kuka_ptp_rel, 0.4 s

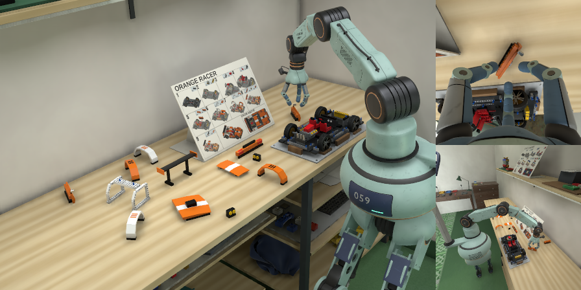R joints 120 65 61 9 59 93, -357 -568 71, 0 1 -100, -80 60 0, 42, tips 0 -29 146, 25 14 146, -25 15 146. Torso joints 261. Base. Camera 1341 630 928, -63 -63 -45, -68 73 -5

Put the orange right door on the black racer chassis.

PTP_REL {A1 -0.44, A2 2.61, A3 0.52, A4 0.39, A5 -3.63, A6 1.18}
GRIP(33.5)
SET_thumb({thumb_x 0.0, thumb_y 4.6, thumb_z 0.3})
SET_index({index_x -3.8, index_y -2.0, index_z 0.0})
SET_middle({middle_x 4.1, middle_y -2.2, middle_z 0.0})
